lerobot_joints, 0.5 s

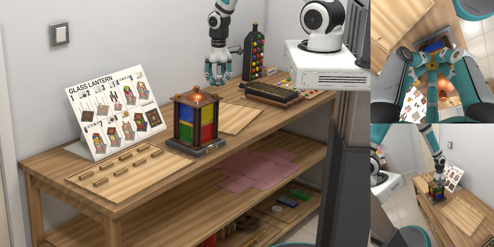R joints 40 34 120 -1 25 -99, 394 -286 255, 0 -1 -100, 51 86 -1, 19, tips 0 -18 145, 17 -6 145, 10 14 145, -10 14 145, -17 -6 145. Torso joints 860. Base. Camera 449 1872 988, 3 -92 -39, -100 -4 1
{"j1.pos": 40.4, "j2.pos": 34.5, "j3.pos": 120.4, "j4.pos": -0.9, "j5.pos": 25.0, "j6.pos": -98.8, "grip.pos": 12, "thumb_x.pos": 0.0, "thumb_y.pos": -17.5, "thumb_z.pos": 145.3, "index_x.pos": 17.2, "index_y.pos": -5.5, "index_z.pos": 145.5, "middle_x.pos": 10.4, "middle_y.pos": 14.1, "middle_z.pos": 145.3, "ring_x.pos": -10.0, "ring_y.pos": 13.8, "ring_z.pos": 145.5, "little_x.pos": -17.2, "little_y.pos": -5.7, "little_z.pos": 145.2, "t1.pos": 860.3, "forward.pos": 0.0, "left.pos": 0.0, "turn_left.pos": 0.0}

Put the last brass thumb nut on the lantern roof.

{"j1.pos": 29.6, "j2.pos": 29.7, "j3.pos": 122.5, "j4.pos": -0.5, "j5.pos": 28.0, "j6.pos": -135.0, "grip.pos": 2, "thumb_x.pos": 0.0, "thumb_y.pos": -11.5, "thumb_z.pos": 142.3, "index_x.pos": 7.4, "index_y.pos": -2.7, "index_z.pos": 140.6, "middle_x.pos": 5.0, "middle_y.pos": 7.7, "middle_z.pos": 141.1, "ring_x.pos": -4.7, "ring_y.pos": 7.3, "ring_z.pos": 141.2, "little_x.pos": -8.0, "little_y.pos": -3.6, "little_z.pos": 140.5, "t1.pos": 860.3, "forward.pos": 0.0, "left.pos": -0.1, "turn_left.pos": 0.0}
